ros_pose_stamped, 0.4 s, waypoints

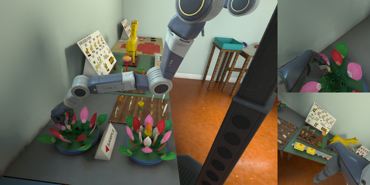R 362 -400 401, 0 0 -100, 91 42 0, 96, tips 15 -12 123, 21 106 124, 4 106 125, -13 107 122, -28 104 102. L 461 488 86, -3 -3 -100, -78 -62 4, 0, tips 15 -38 124, 24 -52 126, 6 -54 125, -10 -40 63, -21 -40 56. Base. Camera -132 666 604, 57 -63 -53, -72 -69 5
right_pose: {position: {x: 0.3617, y: -0.4001, z: 0.4008}, orientation: {x: 0.537, y: 0.843, z: 0.000, w: 0.001}}
right_gripper: {position: 0.0960}
right_thumb: {thumb_x: 0.0150, thumb_y: -0.0120, thumb_z: 0.1231}
right_index: {index_x: 0.0211, index_y: 0.1057, index_z: 0.1242}
right_middle: {middle_x: 0.0040, middle_y: 0.1063, middle_z: 0.1253}
right_ring: {ring_x: -0.0125, ring_y: 0.1067, ring_z: 0.1216}
right_little: {little_x: -0.0281, little_y: 0.1044, little_z: 0.1022}
left_pose: {position: {x: 0.4611, y: 0.4882, z: 0.0863}, orientation: {x: 0.900, y: -0.436, z: -0.008, w: 0.020}}
left_gripper: {position: 0.0001}
left_thumb: {thumb_x: 0.0148, thumb_y: -0.0382, thumb_z: 0.1243}
left_index: {index_x: 0.0242, index_y: -0.0523, index_z: 0.1255}
left_middle: {middle_x: 0.0058, middle_y: -0.0543, middle_z: 0.1248}
left_ring: {ring_x: -0.0100, ring_y: -0.0404, ring_z: 0.0625}
left_little: {little_x: -0.0214, little_y: -0.0400, little_z: 0.0563}
base: {forward: 0.0000, left: 0.0000, turn_left: 0.000}

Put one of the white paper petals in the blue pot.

right_thumb: {thumb_x: 0.0149, thumb_y: -0.0120, thumb_z: 0.1231}
left_pose: {position: {x: 0.4598, y: 0.4871, z: 0.0750}, orientation: {x: 0.900, y: -0.436, z: -0.008, w: 0.020}}
left_gripper: {position: 0.0000}
left_thumb: {thumb_x: 0.0151, thumb_y: -0.0410, thumb_z: 0.1244}
left_index: {index_x: 0.0237, index_y: -0.0515, index_z: 0.1254}
left_middle: {middle_x: 0.0058, middle_y: -0.0535, middle_z: 0.1245}
left_ring: {ring_x: -0.0100, ring_y: -0.0404, ring_z: 0.0624}
left_little: {little_x: -0.0213, little_y: -0.0395, little_z: 0.0568}
base: {forward: 0.0000, left: -0.0001, turn_left: 0.000}
